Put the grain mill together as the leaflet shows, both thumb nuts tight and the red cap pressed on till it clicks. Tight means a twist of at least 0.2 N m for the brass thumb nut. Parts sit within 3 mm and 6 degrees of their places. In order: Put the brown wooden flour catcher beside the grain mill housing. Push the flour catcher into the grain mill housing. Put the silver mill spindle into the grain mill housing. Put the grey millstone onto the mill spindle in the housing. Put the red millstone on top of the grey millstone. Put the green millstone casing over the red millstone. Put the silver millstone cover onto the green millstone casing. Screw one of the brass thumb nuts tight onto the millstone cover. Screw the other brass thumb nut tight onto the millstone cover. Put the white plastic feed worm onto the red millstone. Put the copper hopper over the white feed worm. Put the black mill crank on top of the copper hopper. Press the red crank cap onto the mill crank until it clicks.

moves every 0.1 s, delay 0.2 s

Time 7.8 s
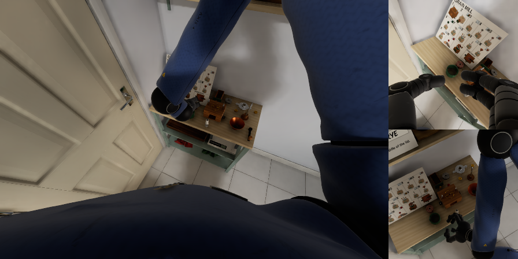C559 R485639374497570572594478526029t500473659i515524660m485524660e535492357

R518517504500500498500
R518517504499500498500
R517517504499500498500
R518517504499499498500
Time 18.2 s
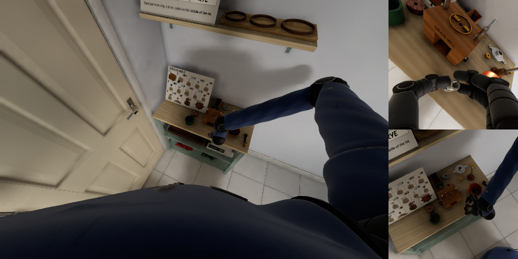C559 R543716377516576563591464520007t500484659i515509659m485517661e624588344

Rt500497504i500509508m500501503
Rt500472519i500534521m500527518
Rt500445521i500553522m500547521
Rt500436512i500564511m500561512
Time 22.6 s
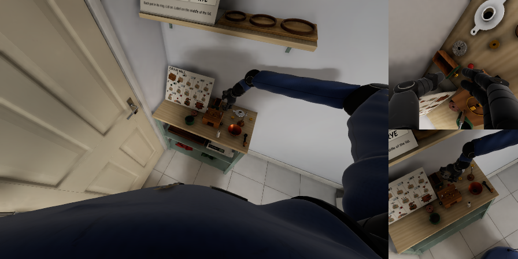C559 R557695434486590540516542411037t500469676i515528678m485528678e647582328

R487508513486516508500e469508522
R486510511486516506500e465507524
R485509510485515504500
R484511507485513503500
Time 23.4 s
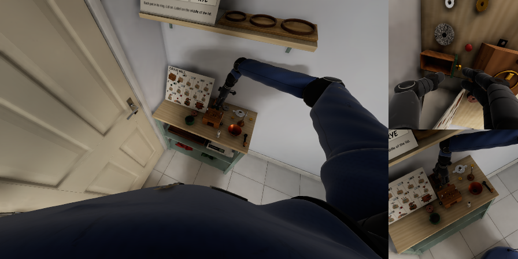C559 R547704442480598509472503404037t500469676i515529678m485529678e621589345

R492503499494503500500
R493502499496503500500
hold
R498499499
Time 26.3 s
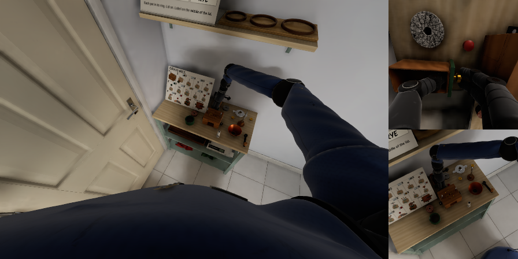C559 R544723443484599496460490409024t500476676i515522678m485523677e596597353

R500469498
R500467497501500500500
R501469493505501501500t500514495i500490497m500490497
R502471488510502501500
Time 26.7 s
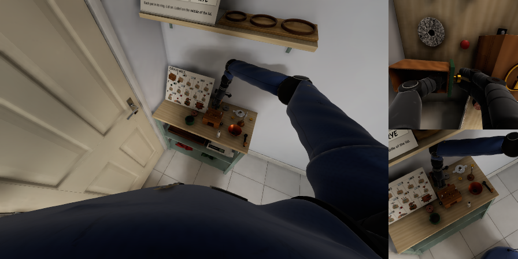C559 R544714443484599496460490409024t500476676i515522678m485523677e600593353

R503470480513502502500
R499464471514502502500t500513495e560503464
R497461464514502502500
R490460456511501501500
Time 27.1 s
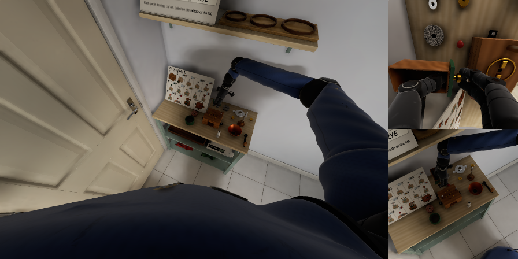C559 R545701438483598511458503409024t500476676i515522678m485523677e619590345

R483461448506499500500
R476465443499497498500
R473471440494496496500
R470477440489495496500e488486515
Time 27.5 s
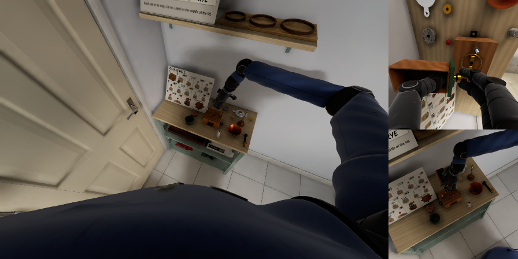C559 R540685419483595525458516411024t500476676i515522678m485523677e638589333

R468482439485494495500e479485522
R466489439483494495500e474473528
R466499439483495495500e470460532
R470516444485497497500e472456529
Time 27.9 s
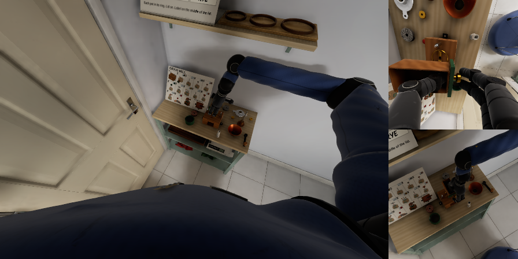C559 R529676394487599510465505407024t500476676i515522678m485523677e636583337

R475534450488498499500e475471522
R484551463492500502500e487505507
R491562477496502504500e498534494
R498566489500503505500e506546485
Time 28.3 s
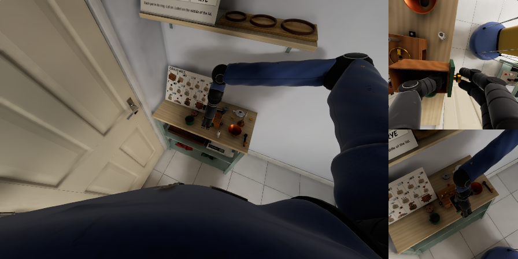C559 R518686371490599493468490406024t500476676i515522678m485523677e626569349

R501564497503504505500e509545482
R502552502503503504500e509542481
R502536505e506532485
R501518504502501501500e504517491
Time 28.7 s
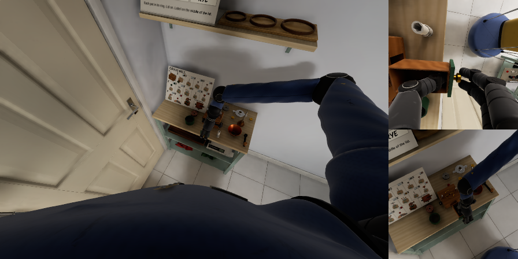C559 R517712367484598493465488407024t500476676i515522678m485523677e625584345

R500507502
hold
hold
hold
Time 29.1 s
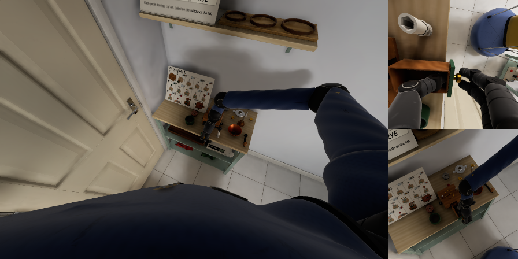C559 R517719369482598495464488407024t500476676i515522678m485523677e626592341

hold
R501500505
R503501510500499500500
R503500511
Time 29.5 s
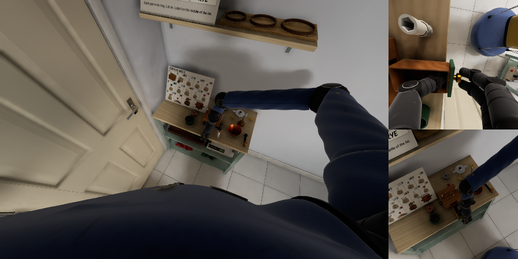C559 R518719369482598495464489407024t500476676i515522678m485523677e626592341

R502499508
R502499507
R502499507
R502498506t500511496m500486496
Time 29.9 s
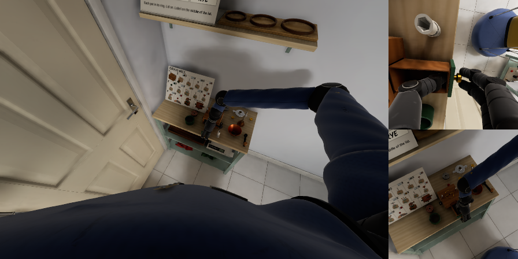C559 R519720373482598494465488407024t500477676i515523678m485524678e626592341

hold
Rt500508497i500486496m500483494
Rm500484495
R501499503t500507498m500486496
R499499499m500485495
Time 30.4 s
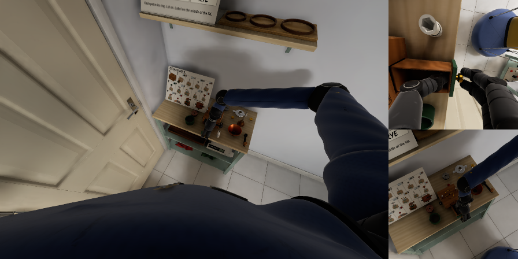C559 R520720374481598494465487407023t500480675i515526678m485526678e626592342

R497499495
R496499492
R495498490i500491497m500488496
R496498492t500510496i500493498m500490497
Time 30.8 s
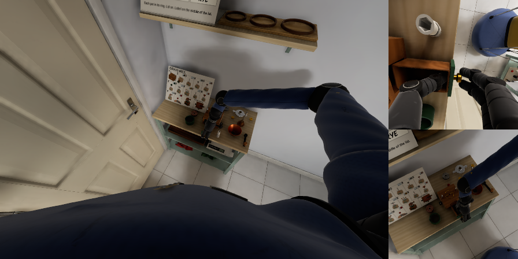C559 R519720373482598494465488407023t500477676i515522678m485523677e626592341

Rt500509497
Ri500494498m500491497
hold
R499499499501500499500
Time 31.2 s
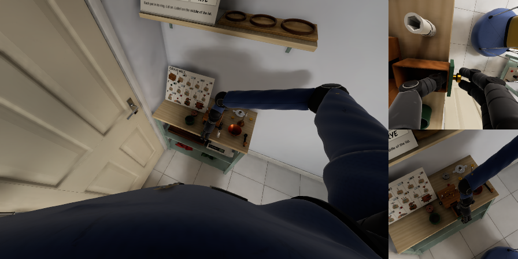C559 R518720371482598495465488407024t500476676i515522678m485523677e626593341

R498498500503500496500
R498497500506499494500
R498497500505499495500
R499498499
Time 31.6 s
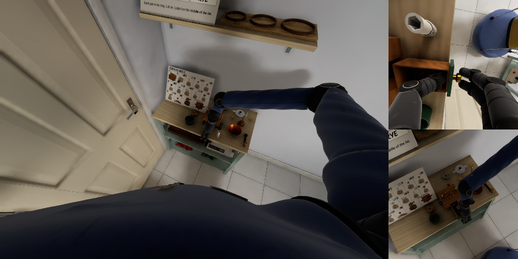C559 R518720371485599497464492407024t500476676i515522678m485523677e625593342

hold
hold
hold
R500498501
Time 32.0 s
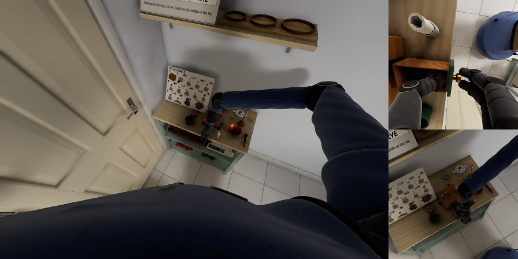C559 R518720371488599500465496406024t500476676i515522678m485523677e623592343

R501498503500501499500
R502499505
R502499506
R502499506
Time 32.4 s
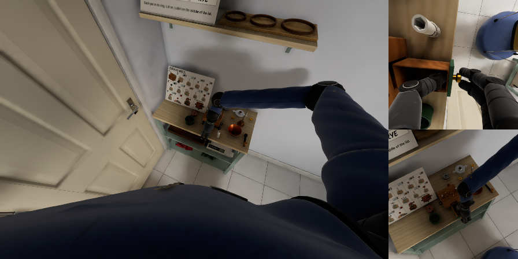C559 R519719372489599500464496407024t500476676i515522678m485523677e623592343

R502498506
hold
hold
R499499499501500500500
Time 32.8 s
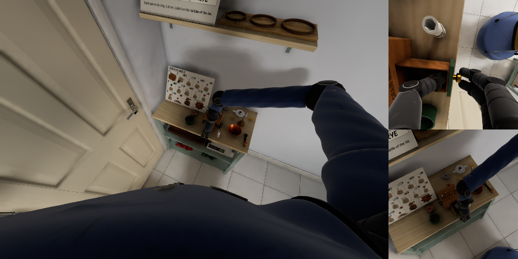C559 R520719375489599500464496407024t500476676i515522678m485523677e623591343

hold
hold
R501499504e499496502
R503499509
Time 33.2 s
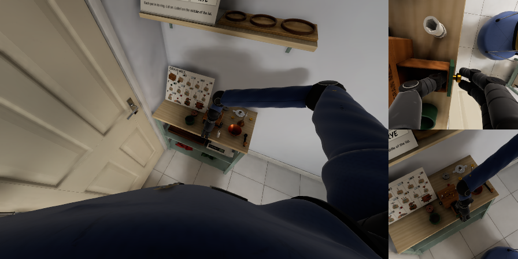C559 R520720375489599501464497407024t500476676i515522678m485523677e623591343

R504499511
R504499509
R502498506
hold
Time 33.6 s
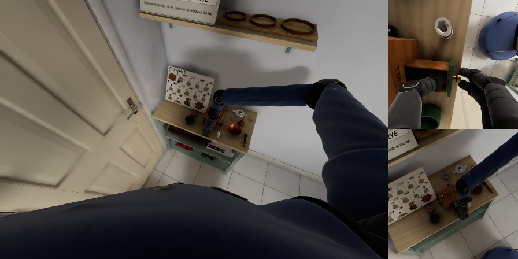C559 R522720379489599501464497407024t500476676i515522678m485523677e623590344

R499499499
hold
Rt500507498i500496499m500493498
Rt500502499i500498499m500498499
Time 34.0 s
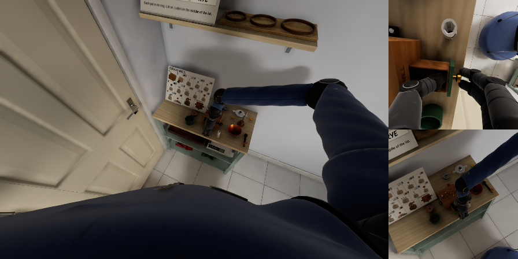C559 R522720380488599501464497407024t500476676i515522678m485523677e623590344

Rt500499500i500501500m500501500
Rt500498500i500502500m500502500
Rt500497500i500504500m500503500
Rt500496500i500504500m500504500
Ri500504500m500503500
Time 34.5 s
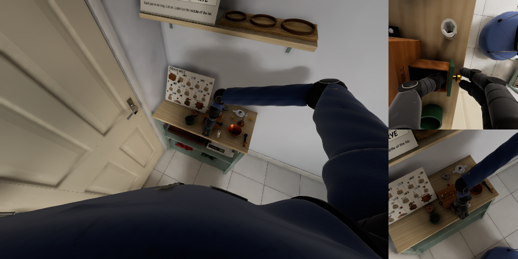C559 R522720380488599501464497407027t500474677i515524678m485525678e623590344

hold
Rt500499500
Rt500499500i500501500
hold
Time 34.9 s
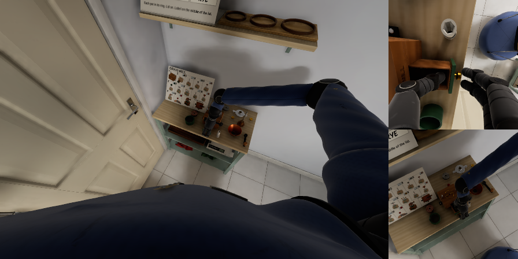C559 R522720380489599501464497407036t500470677i515529678m485528678e623590344

hold
R499489499
R499479499t500503500i500497500m500497501
R498478499501505499500t500505499i500496499m500498500
R497484496502511497500t500503500i500497500m500498500
R494490493504522496500t500506499i500495499m500496499
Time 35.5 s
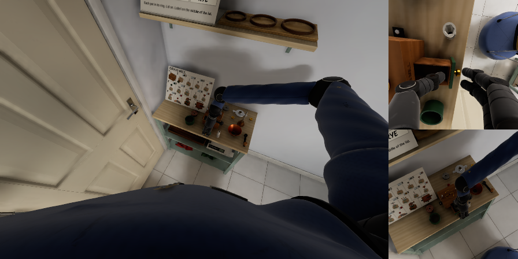C559 R522715380488599501463497407034t500471677i515528678m485527678e624588344

R492494490506532495500t500499500i500501500m500500501
R492498489508536495500t500499500i500501500m500500501e484512505
R492500490510536495500e479511508
R492502490511535497500e478513507
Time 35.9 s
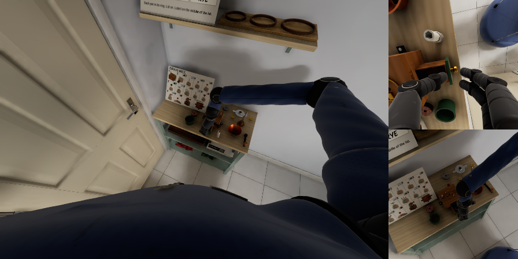C559 R520711377496599511433506426028t500474676i515525678m485525678e623589345

R493503490511533498500m500500499e478516506
R493502490512532499500e475516507
R493503491512530500500e473515507
R493503491512528501500e472514507
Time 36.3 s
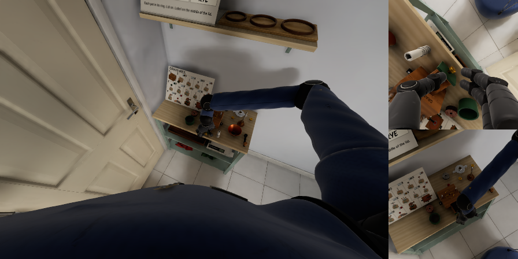C559 R518712374508597525406516469030t500473676i515526678m485526678e614594348

R494504492513527502500e467504512
R494504492513526502500e459489520
R494505493513525503500e449475526
R495506494513525503500e441470527
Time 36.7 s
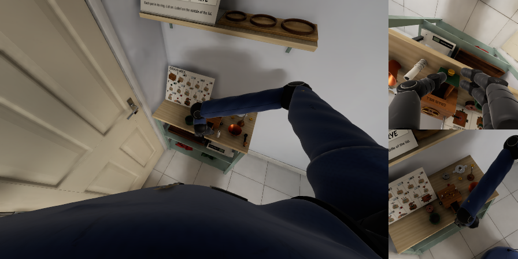C559 R516714371518591536402515511030t500473676i515526678m485526678e602598351

R496509497513523504500e443477521
R498513499512521504500e450486514
R501518502508513503500e464491508
R503517507503506501500e479489506
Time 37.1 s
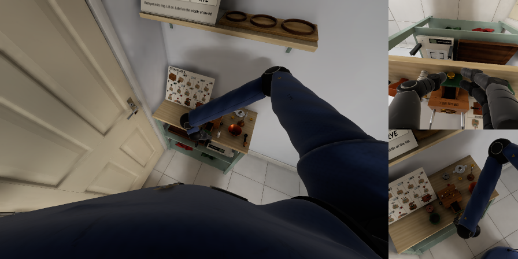C559 R516718370527585546411503545030t500473676i515526678m485526678e580588361

R505511512e495491503
R506502517e508492501
R508497519e516491500
R510494522e518489500
